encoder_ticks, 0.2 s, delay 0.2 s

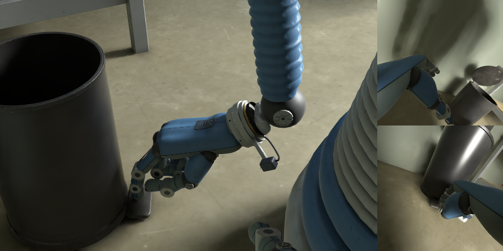R joints 27 6 17 34 10 63 6, 405 -377 21, 32 -8 -94, 80 -51 32, 0, tips 39 113 163, 37 133 200, 9 64 103, -18 60 95. L joints 56 3 6 72 -45 88 57, 481 31 323, 19 -92 -35, -98 -15 -13, 154, tips 26 17 196, 37 -167 199, 7 -168 200, -22 -169 194. Torso joints 68. Camera 608 426 841, -24 -75 -61, -94 34 -5
2357,2116,2237,2435,2161,2760,2114,0,39,113,163,37,133,200,9,64,103,-18,60,95,2685,2082,2121,2873,1537,3046,2693,154,26,17,196,37,-167,199,7,-168,200,-22,-169,194,68

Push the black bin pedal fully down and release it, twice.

2458,2148,2229,2632,2150,2825,2128,0,39,113,163,38,131,199,9,64,103,-18,60,94,2685,2082,2121,2874,1537,3047,2693,154,26,17,196,37,-167,199,7,-168,200,-22,-169,194,68
